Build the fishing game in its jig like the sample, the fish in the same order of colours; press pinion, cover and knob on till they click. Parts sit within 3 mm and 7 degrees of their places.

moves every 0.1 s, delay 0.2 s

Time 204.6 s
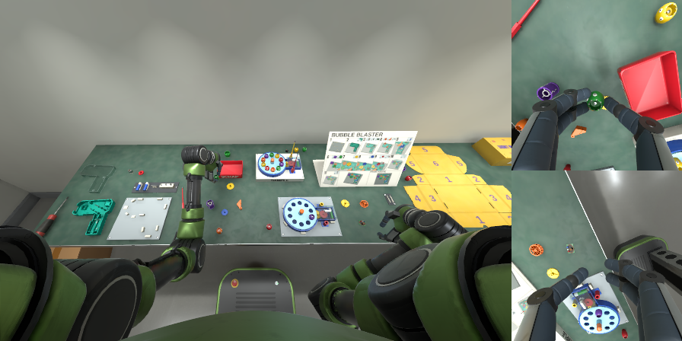C554 R620657298500600500467500405023t500479645i512520646m488520646e555652243 L454671364497600497552504586018t500518645i512483647m488483646e446647270 E500554

L559488471500526500500
L560490470500526500500
L560493470499526499500
L560495470499527499500
L560498471499527499500
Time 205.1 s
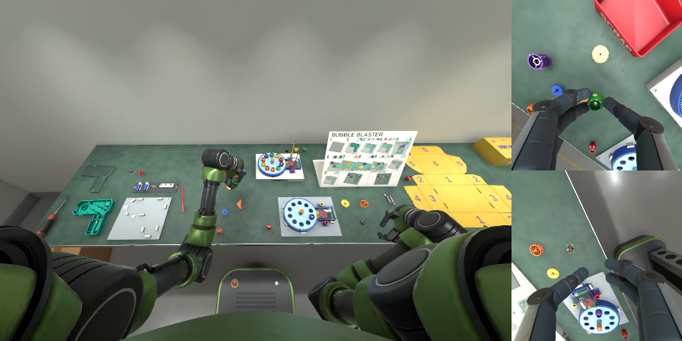C554 R620657298500600500467500405023t500479645i512520646m488520646e555652243 L481666352496600498580504560018t500518645i512483647m488483646e451648267 E500554

L560500471500526499500
L560503470500526499500
L559505470500526500500
L559507470499525500500
L559508471499524499500
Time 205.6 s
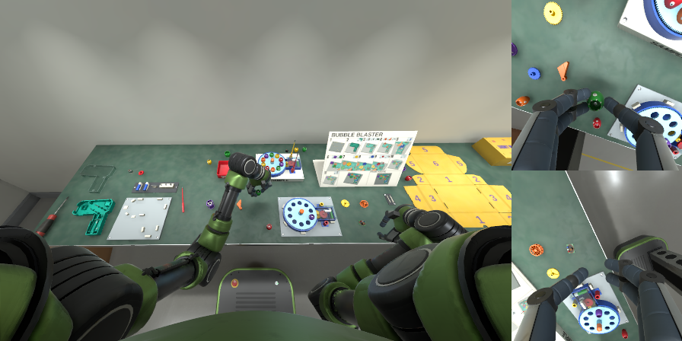C554 R620657298500600500467500405023t500479645i512520646m488520646e555652243 L508666340496600499597505523018t500518645i512483647m488483646e458647267 E500554

L559509471499523499500
L559510471500523499500
L559510471500521499500
L558510470500520499500
L556510471500518499500
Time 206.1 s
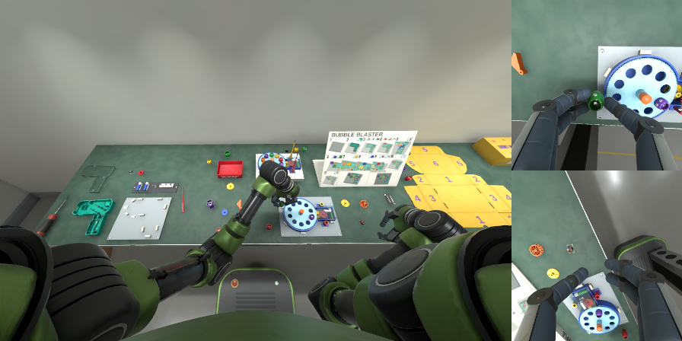C554 R620657298500600500467500405023t500479645i512520646m488520646e555652243 L534671328495600500599505487018t500518645i512483647m488483646e468645269 E500554

L553509473500516499500
L543507478500512499500
L532505483500508499500
L518502490500505499500
L507501495
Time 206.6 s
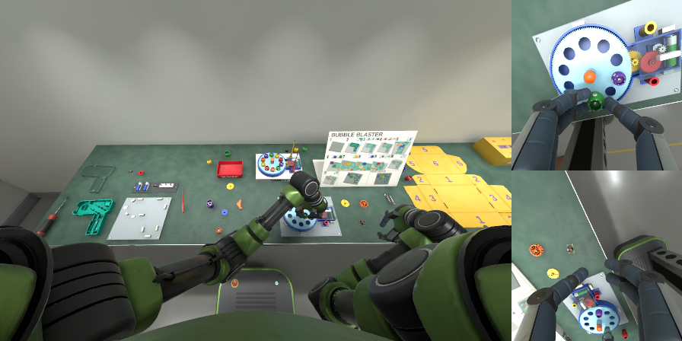C554 R620657298500600500467500405023t500479645i512520646m488520646e555652243 L557675317495600501593505463018t500518645i512483647m488483646e479641270 E500554

hold
hold
hold
hold
hold
L498499499
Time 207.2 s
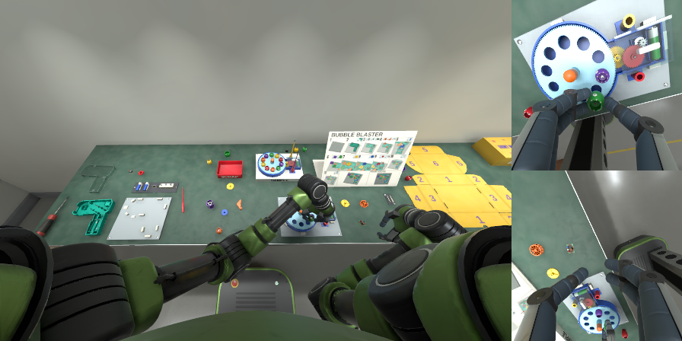C554 R620657298500600500467500405023t500479645i512520646m488520646e555652243 L560675315496600501592504461018t500518645i512483647m488483646e480640270 E500554

hold
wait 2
L499507499
L498514498
L498519498500501500500
L498518498
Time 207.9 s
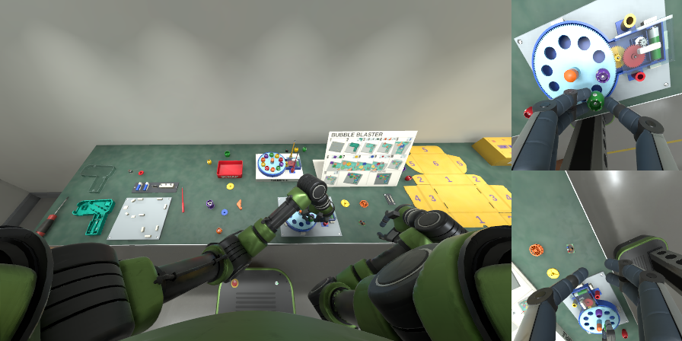C554 R620657298500600501467500405023t500479645i512520646m488520646e555652243 L560677315496600501592504461018t500518645i512483647m488483646e480641269 E500554

L499516499
L499514499
L499509499
hold
hold
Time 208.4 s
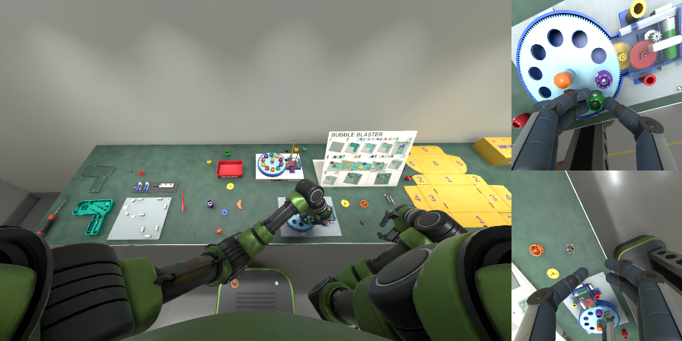C554 R620657298500600501467500405023t500479645i512520646m488520646e555652243 L560684315496600501591504460018t500518645i512483647m488483646e479641269 E500554

hold
L500499500
L501499501
L502499501
L503499501
hold
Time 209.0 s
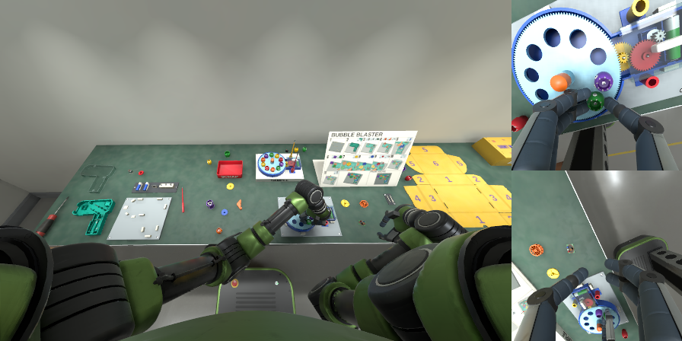C554 R620657298500600500467500405023t500479645i512520646m488520646e555652243 L560685315496600501591504460018t500518645i512483647m488483646e479641269 E500554

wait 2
Lt500496499i500504499m500504499
Lt500499500i500501500m500501500
Lt500501500i500499500m500499500
Lt500502500i500498500m500498500
Lt500503500i500497500m500497500
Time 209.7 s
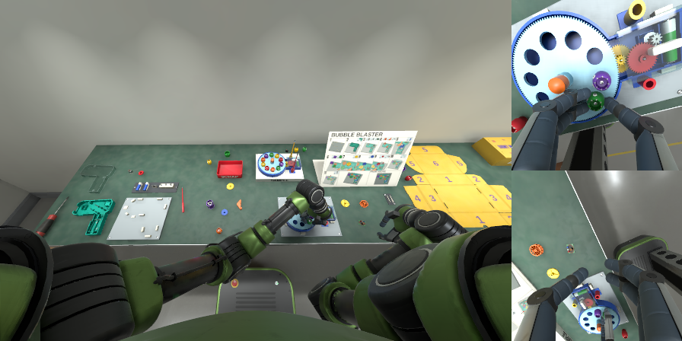C554 R620657298500600501467500405023t500479645i512520646m488520646e555652243 L561685315496600501591504460019t500519646i512483647m488482647e480641269 E500554

hold
Li500498500
Li500498500
L499497499
L499488500i500498500
L497477499i500498500
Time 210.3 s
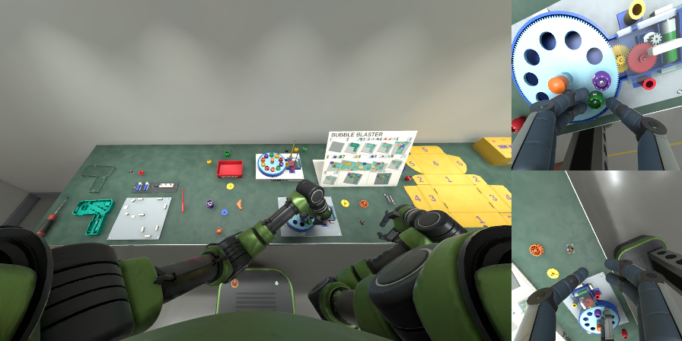C554 R620657298500600501467500405023t500479645i512520646m488520646e555652243 L561685315496600501591504460025t500522646i512480647m488479647e480641269 E500554

L488465499500499500500
L475462497500498500500i500500499
L457472496500497500500i500501500
L443487494500497500500
L434498493500497500500
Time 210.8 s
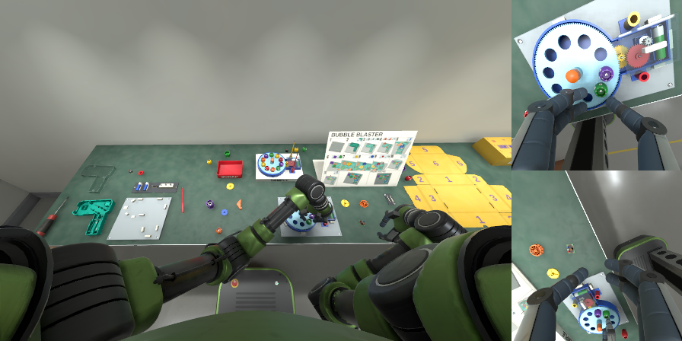C554 R620657298500600500467500405023t500479645i512520646m488520646e555652243 L556673315496600502592504461026t500522646i512479646m488479647e476642268 E500554

L432503493500496500500
L433504493
L437504493500497500500
L447503494
L460503495500498501500
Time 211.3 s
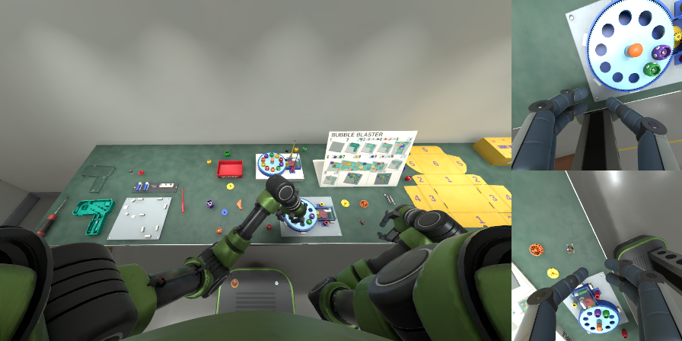C554 R620657298500600501467500405023t500479645i512520646m488520646e555652243 L528673312497600501594503466026t500522646i512479647m488479647e458650257 E500554

L476501497
hold
hold
hold
hold
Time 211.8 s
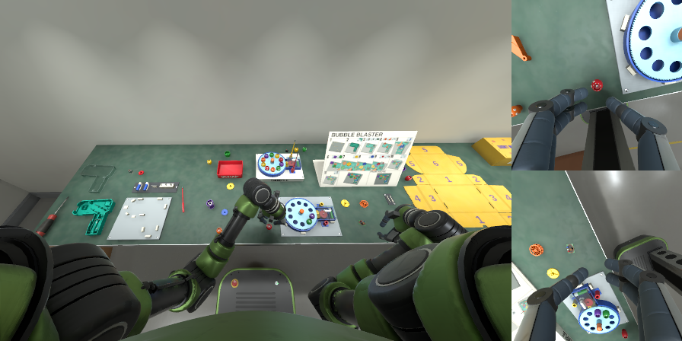C554 R620657298500600500467500405023t500479645i512520646m488520646e555652243 L515673311497600501595503468026t500522646i512479647m488479647e453651252 E500554

L500514499t500504500i500496500m500496500
L500527500t500506500i500494500m500494500
L500536499
L500535500
L500532499500500499500
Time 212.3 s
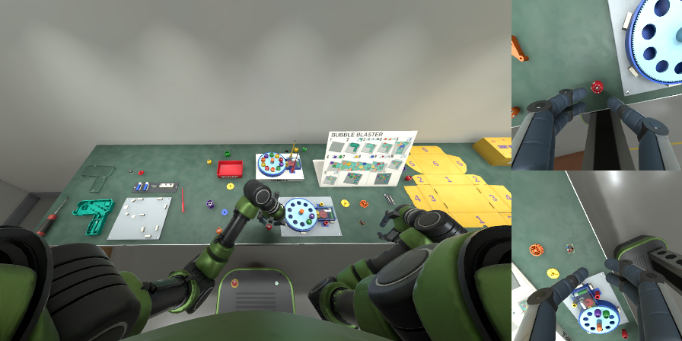C554 R620657298500600501467500405023t500479645i512520646m488520646e555652243 L515679311496600501595504468034t500526646i512475647m488475647e451651251 E500554

L500527499
L500517499
hold
hold
L499500499
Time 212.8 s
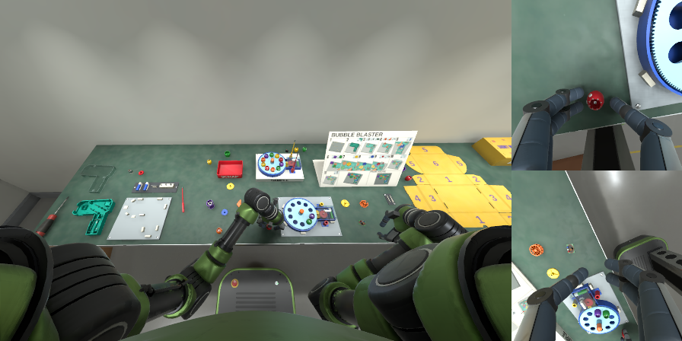C554 R620657298500600500467500405023t500479645i512520646m488520646e555652243 L516691311497600501595503468038t500528646i512473647m488473647e450651249 E500554

hold
Lt500495500i500505500m500505500
Lt500494500i500506500
Lt500494500m500506500
Lt500494500i500506500m500506500
Lt500494500i500506500m500506500
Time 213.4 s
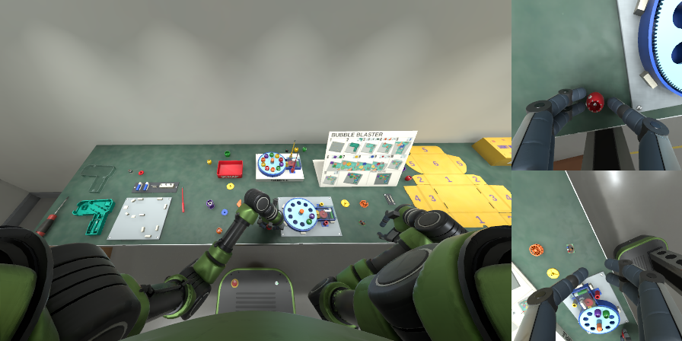C554 R620657298500600500467500405023t500479645i512520646m488520646e555652243 L516691311497600501595503468028t500523646i512478647m488478647e450651249 E500554

Lt500494500i500506500m500506500
Lt500499500i500506500m500501500
Lt500497499i500502499m500503499
Lt500494497i500503498m500505498
hold
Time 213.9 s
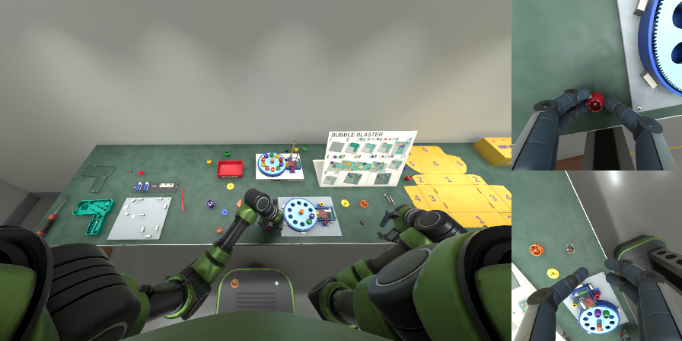C554 R620657298500600501467500405023t500479645i512520646m488520646e555652243 L516691311497600501595503468019t500519646i512484647m488482647e450651249 E500554

Lt500495498
hold
hold
L500488499
L501476500500501500500
L507461502500503500500
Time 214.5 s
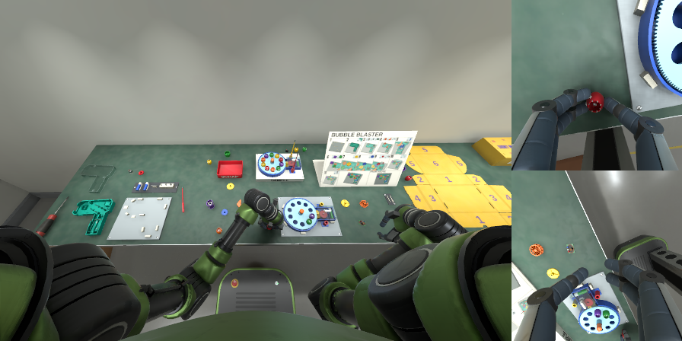C554 R620657298500600501467500405023t500479645i512520646m488520646e555652243 L516691311497600501595503468018t500518645i512483646m488482647e450651249 E500554

L514453505500506500500
L526452509500509500500
L536455513500511500500
L543460515500512500500
L547464517500512500500
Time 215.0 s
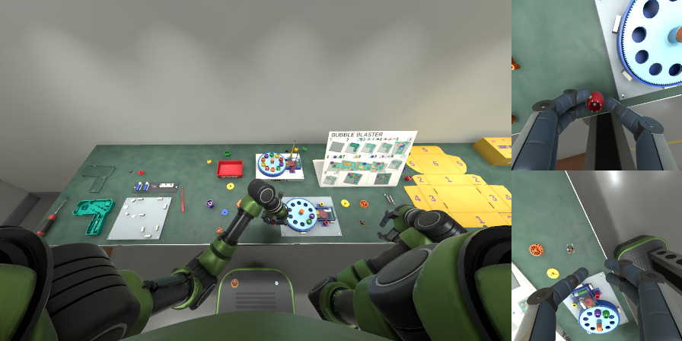C554 R620657298500600500467500405023t500479645i512520646m488520646e555652244 L522674314497600501592503461018t500518645i512483646m488482647e459649259 E500554

L551475518500513500500
L553488519500513500500
L554504519500513500500
L552516519500512499500t500495499m500505498
L548525517500511499500i500504499m500506498
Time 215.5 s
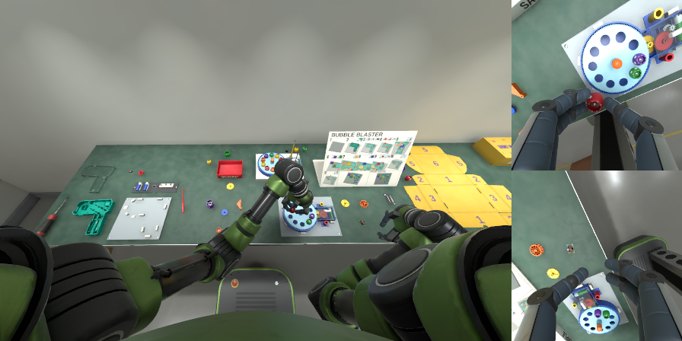C554 R620657298500600500467500405023t500479645i512520646m488520646e555652243 L544663322497600502582504444018t500518645i512483646m488482647e477640275 E500554

L543528515500510499500t500494498
L534525512501508499500
L524519509501505499500
L513512505
hold
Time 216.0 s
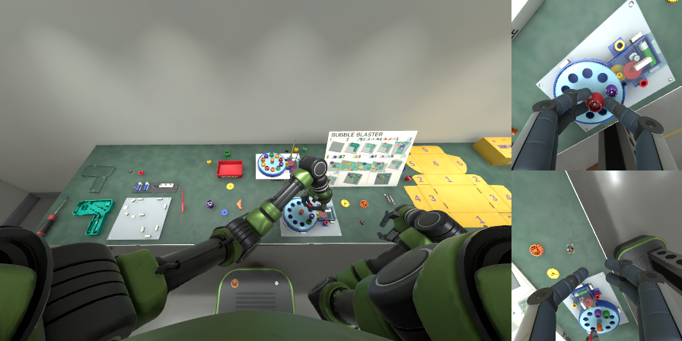C554 R620657298500600500467500405023t500479645i512520646m488520646e555652243 L563673329497600502573503432018t500518645i512483647m488482647e489630283 E500554

hold
hold
L500507499
L500514499
L500519498
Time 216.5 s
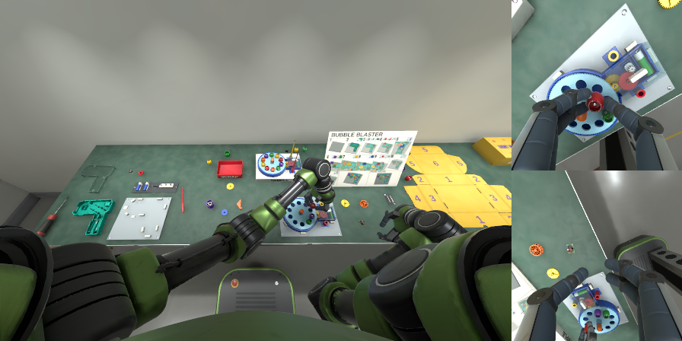C554 R620657298500600501467500405023t500479645i512520646m488520646e555652243 L565676330498600502572503431018t500518645i512483647m488482647e490629284 E500554

L500519499
L500517499
L499514499
L499508499
hold
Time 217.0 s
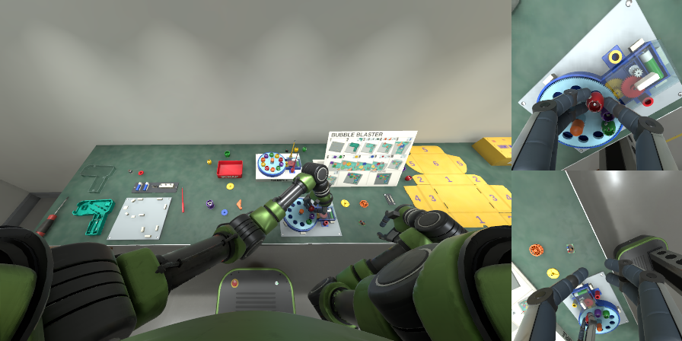C554 R620657298500600501467500405023t500479645i512520646m488520646e555652243 L566684330497600502572503431018t500518645i512483647m488482647e490629283 E500554

hold
hold
Rt500493500i500507500m500507500 Lt500497499i500502499m500503499
Lt500501500i500501500m500501500
Lt500501500i500498500m500498500
Lt500503500i500497500m500497500
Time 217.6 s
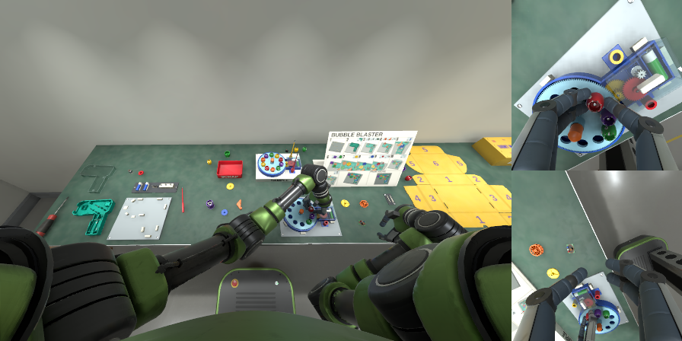C554 R620657298500600500467500405033t500474646i512524646m488524646e555652243 L566685330498600502572503431019t500519645i512483647m488482647e490629283 E500554

Li500497500m500497500
hold
Lt500501500i500498500
hold
L499494499m500501500
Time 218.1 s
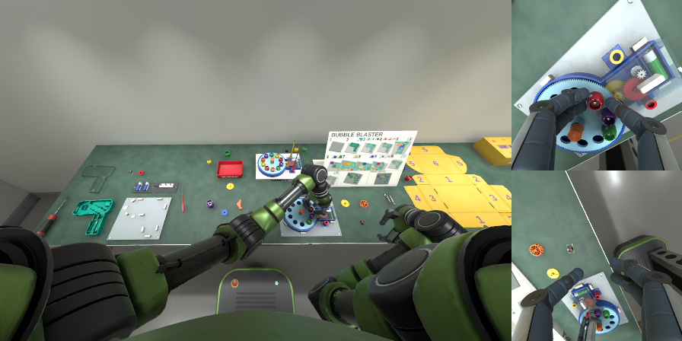C554 R620657298500600500467500405037t500472645i512527646m488527646e555652243 L566685330498600502572503431026t500521646i512480647m488478647e490629283 E500554

L499484499
L494471499500498499500
L485460500500493499500
R493499501500498500500 L469462500500488500500
R482500504500495500500 L452473500500484500500
R468502508500491500500 L440485501500481500500
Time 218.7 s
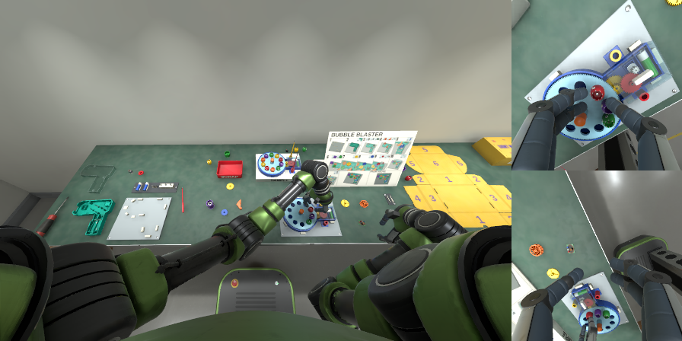C554 R619657298500600500467500405037t500472645i512527646m488527646e555652243 L563675330498600502575503434026t500522646i512479647m488479647e487632282 E500554

R455504512500487500500 L434492501500479500500
R445505516500482500500 L433494502500477500500
R440505517500479500500 L434495501500476500500
R439505518500476500500 L434495501499475500500
R438505518500475500500 L434495501499474501500
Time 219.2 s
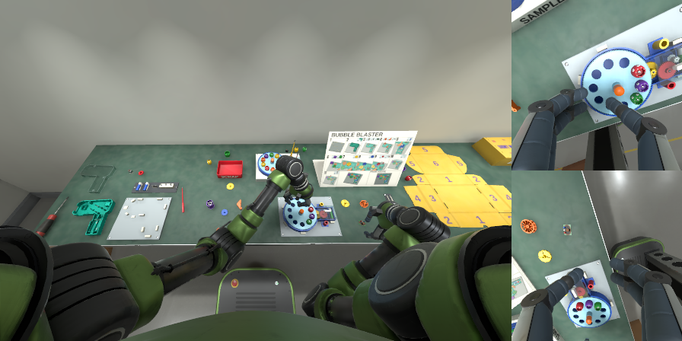C554 R603659303500600500485500401037t500472645i512527646m488527646e548651236 L537669331499600502592502460026t500522646i512479647m488479647e469643273 E500554

R438506518500473501500 L434495502500473501500
R438506518500472501500 L434495502500473500500
R438506518500471501500 L434496501500472500500
R437506517500470501500 L434496501500471500500
R437506516500469501500 L435495499500470501500
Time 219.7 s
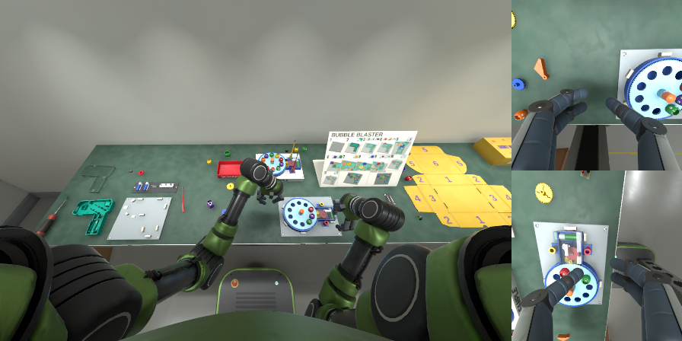C554 R576662311501600499524499403037t500472645i512527646m488527646e548650228 L508667332499600500600501499026t500522646i512479647m488479647e454649262 E500554

R437506514500469501500 L435495498500470501500
R436506512500468501500 L435495495500470500500
R436506509500468501500 L435495493500470500500
R435506506500467501500 L435495490500469500500
R435505503500467500500 L435495488500469501500
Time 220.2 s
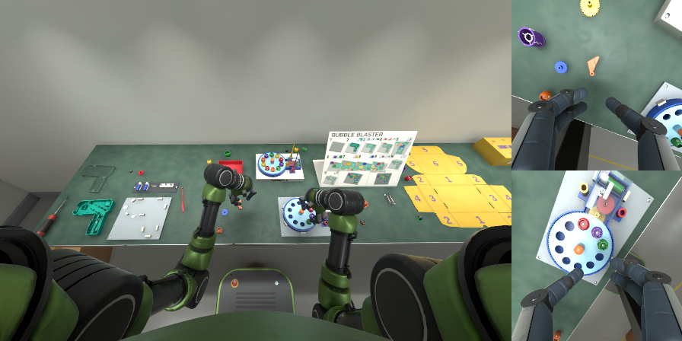C554 R549664317502600499566498425037t500472645i512527646m488527646e555651230 L480665331500600500590501543026t500522646i512479647m488479647e446652249 E500554

R435505499500467500500 L436495485500469501500
R435506496500468501500 L437495483500470501500
R436506494500468501500 L438495480500470501500
R436506492500469501500 L438496478500470501500
R436506490500469500500 L438496476500471501500
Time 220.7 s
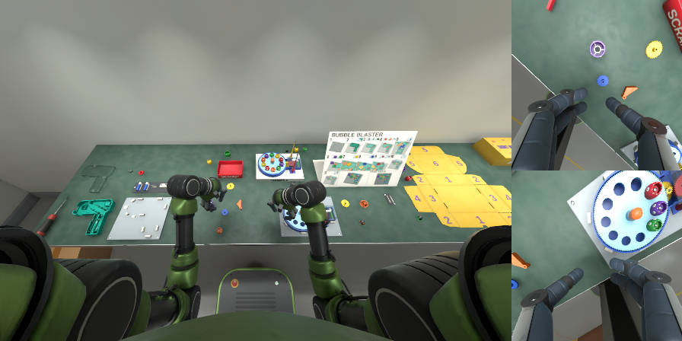C554 R521667317503600499594497465037t500472645i512527646m488527646e557652239 L452663325500600499561500580026t500522646i512479647m488479647e446652237 E500554

R436506488499470500500 L439496475500472501500
R436505488499471501500 L439495475500473501500
R436505488500472501500 L439495475500473501500
R436505488500474501500 L439495475500474501500
R437505488500475501500 L439495474500475501500
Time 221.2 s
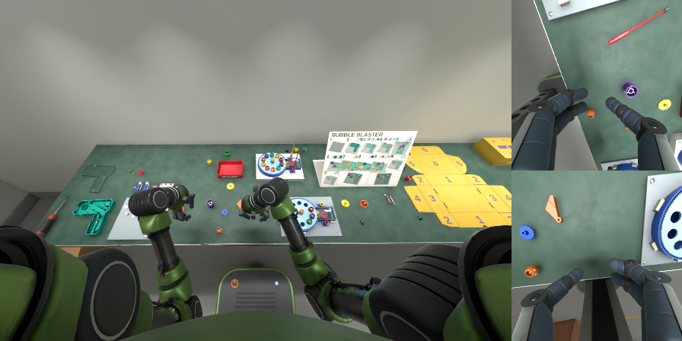C554 R493670313504600500599496510037t500472645i512527646m488527646e550651251 L425661315501600500521500598026t500522646i512479647m488479647e451651231 E500554

R438505488500477501500 L439495474500476501500
R440505488500480501500 L439495475500477501500
R448504489500484500500 L440496476499479501500
R460503492500488500500 L442496477499482501500
R475502494500492501500 L449496479499485501500
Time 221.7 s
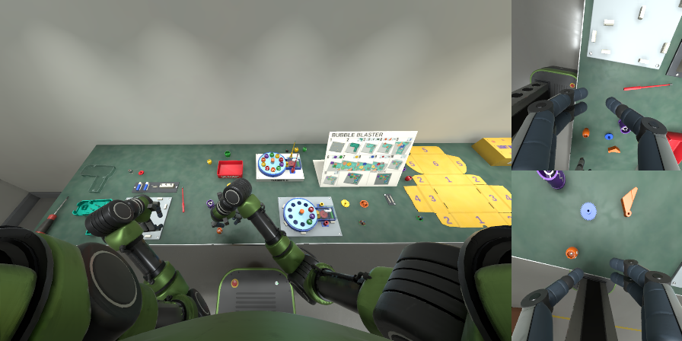C554 R466673307504600502590496544037t500472645i512527646m488527646e537648260 L399659303501600501484499599026t500522646i512479647m488479647e451651237 E500554

R488501497 L461496483500489501500
L475497489500493501500
L488498494
R501499499500500500500
hold
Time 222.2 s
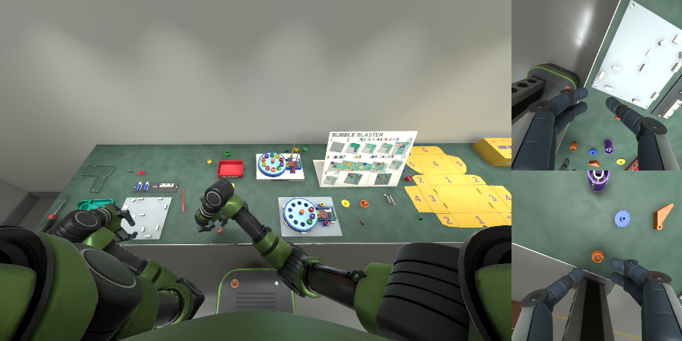C554 R457674306503600502586496552037t500472645i512527646m488527646e533647262 L381658296501600501465500594026t500522646i512479647m488479647e446652242 E500554

hold
hold
hold
L502499499
L503498499
hold
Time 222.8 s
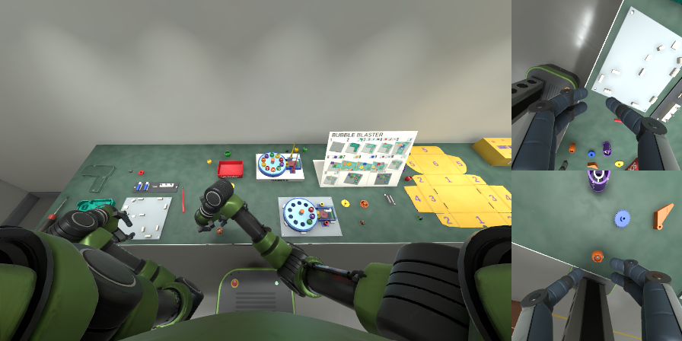C554 R457674306503600502586496552037t500472645i512527646m488527646e533647262 L380658296500600500465500594026t500522646i512479647m488479647e446652242 E500554

hold
hold
R502513499
R503527499
R504536498
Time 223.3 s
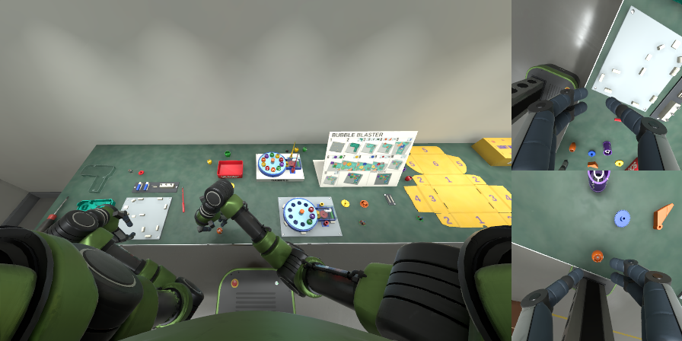C554 R457675306503600502586496552037t500472645i512527646m488527646e533647262 L380658296500600500465500594026t500522646i512479647m488479647e446652242 E500554

R503535499
R502531499
R501526499
R501516499
hold
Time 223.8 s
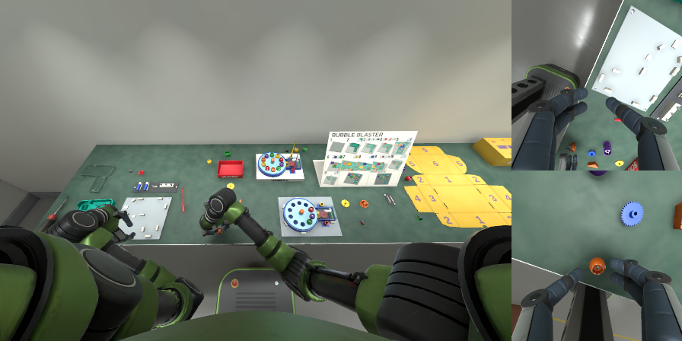C554 R458689305503600502586496552037t500472645i512527646m488527646e536648259 L380658296500600500465500594026t500522646i512479647m488479647e446652242 E500554

R501502499
hold
hold
Rt500504500i500496500m500496500
Rt500505500
Rt500505500i500495500m500496500
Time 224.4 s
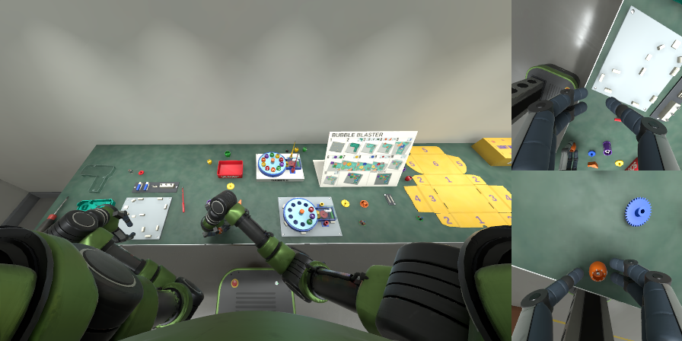C554 R458691305503600502586496552036t500473645i512526646m488526646e537649259 L380658296500600500465500594026t500522646i512479647m488479647e446652242 E500554

Rt500505500i500496500m500496500
Rt500505500i500496500m500496500
Rt500505500i500496500m500496500
Rt500505500i500496500m500496500
Rt500505500i500495500m500496500
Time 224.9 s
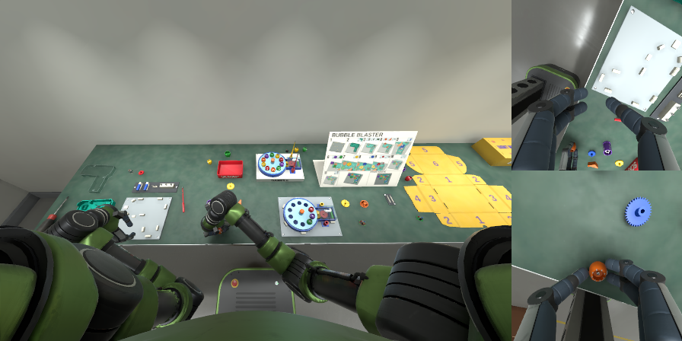C554 R458691305503600502586496552022t500481645i512520646m488520646e537649259 L380658296500600500465500594026t500522646i512479647m488479647e446652242 E500554

Rt500499500i500501500m500499500
Rt500503498i500498499m500498499
Rt500506497i500496498m500496498
Rm500497499
hold
Rt500505499m500497499
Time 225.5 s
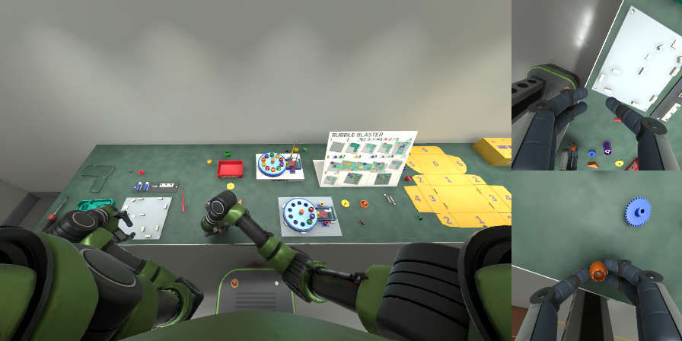C554 R458691305503600502586496552018t500483645i512518646m488518646e537649259 L380658296501600500465500594026t500522646i512479647m488479647e446652242 E500554

Rm500496499
hold
R501497500
R501488500
R503477500500502500500
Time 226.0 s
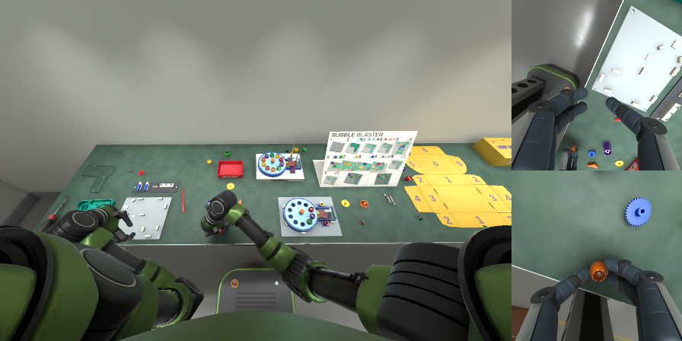C554 R458691305503600502586496552018t500483645i512518646m488518646e537649259 L380658296500600500465500594026t500522646i512479647m488479647e446652242 E500554

R513468503500508500500
R526464507500515500500
R541472511500521500500
R552482514500525500500
R559491516500528500500
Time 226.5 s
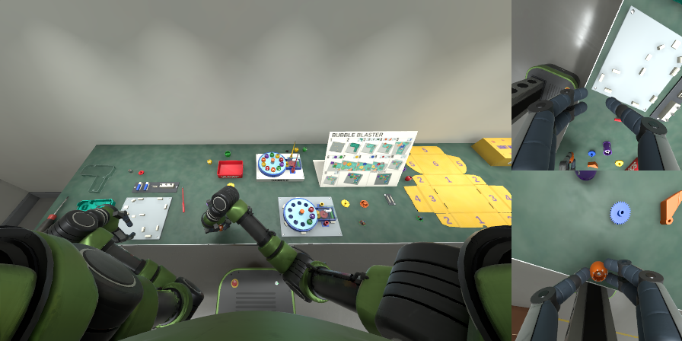C554 R463680307503600501591496542018t500483645i512518646m488518646e540649258 L380658296501600500465500594026t500522646i512479647m488479647e446652242 E500554

R561494517500531500500
R561495517500533500500
R560496517500534500500
R560497517500534499500
R560497517500534499500
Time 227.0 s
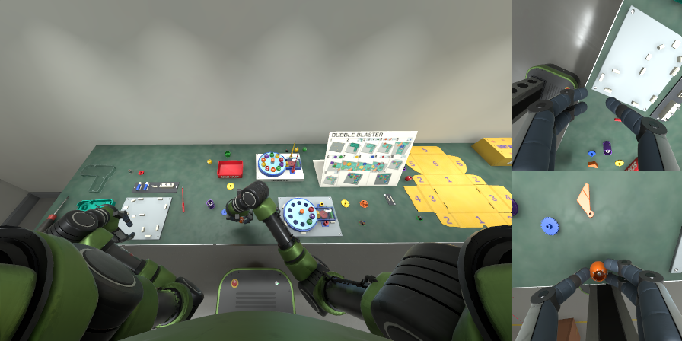C554 R488676315503600499600497498018t500483645i512518646m488518646e552652249 L380657296501600500465500594026t500522646i512479647m488479647e446652242 E500554

R560498517501534499500
R560498517501534499500
R561499517500532499500
R560500517500530499500
R558500517500527499500
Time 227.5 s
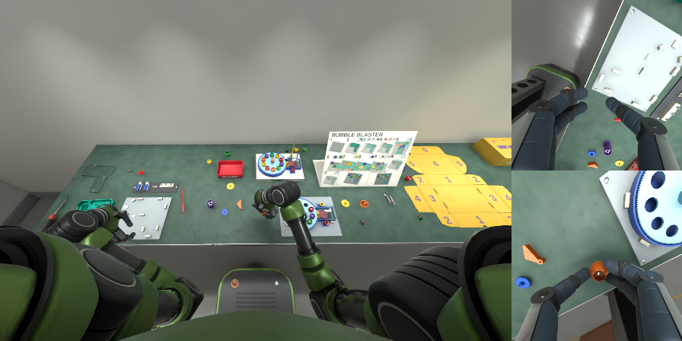C554 R514675323502600498586497448018t500483645i512518646m488518646e557652240 L380657296501600500465500594026t500522646i512479647m488479647e445652242 E500554

R554500515501523499500
R544500512501517499500
R532500509500511499500
R518500505500506499500
hold
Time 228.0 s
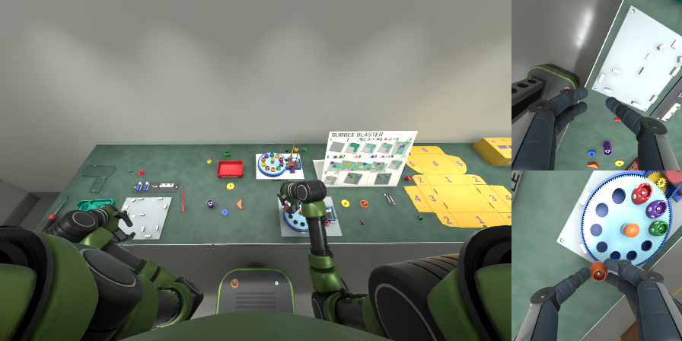C554 R537675330501600497562497422018t500483645i512518646m488518646e556652239 L380657296500600500465500594026t500522646i512479647m488479647e445652242 E500554

L500500499
hold
hold
R500507498
R500515498500500499500
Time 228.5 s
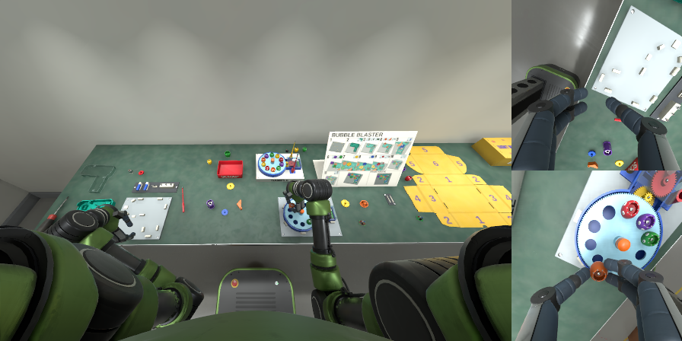C554 R540675331502600497559497419018t500483645i512518646m488518646e556652239 L380658296500600500465500594026t500522646i512479647m488479647e445652242 E500554

R500520498
R500519498
R501517499
R501514499501500500500
hold
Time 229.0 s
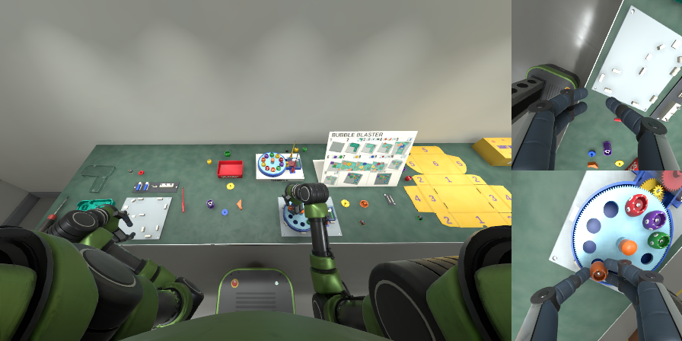C554 R540683331503600497559496419018t500483645i512518646m488518646e556652236 L380658296500600500465500594026t500522646i512479647m488479647e445652242 E500554

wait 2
R500500499
hold
Rt500503499i500497499m500497499 Lt500504500i500496500m500496500
Rt500501500i500499500m500499500 Lt500506500i500494500m500494500
Rt500499500i500501500m500501500
